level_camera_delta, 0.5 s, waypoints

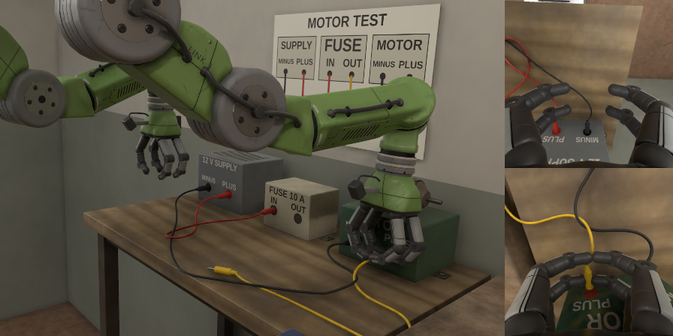R 217 305 743, -8 99 -6, -57 0 82, 0, tips 18 -2 129, 18 12 131, -18 10 128, -18 -11 129. L -196 252 1075, 0 100 0, -66 0 75, 50, tips 18 33 132, 18 -33 132, -18 -33 132, -18 33 132. Base. Camera 336, 1 21 98, 100 -4 0

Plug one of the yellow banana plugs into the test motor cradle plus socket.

R511499507504490496500t500514486i500485493m500476483r500526481 L500500500t501500500i500499499m500500501r500500500 B500500500
